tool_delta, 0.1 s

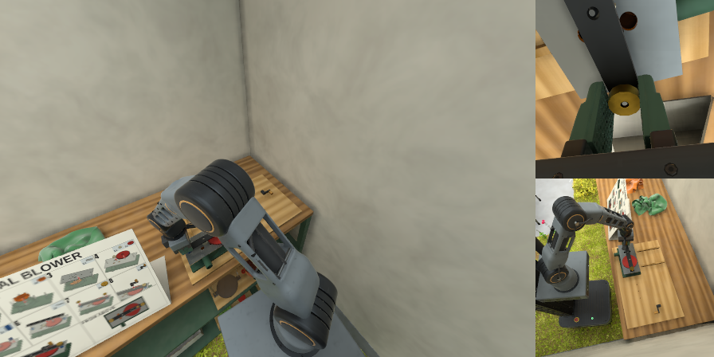R -304 631 318, 1 100 0, 50 0 -86, 25. Base. Camera 737, 0 67 74, 100 0 0

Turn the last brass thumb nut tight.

R500499500500500553475 B500500500
